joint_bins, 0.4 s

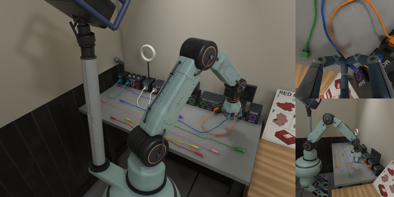R joints 23 28 98 8 37 -25, 496 -209 86, 16 -4 -99, 99 -5 16, 0, tips 0 -4 130, 9 7 131, -7 4 130. Torso joints 269. Base. Camera -437 -279 786, 70 46 -54, 52 -85 -4

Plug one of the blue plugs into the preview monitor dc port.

124 132 123 142 125 65 18 128 128 128 128 128 128 128 128 128 128 128 128 128
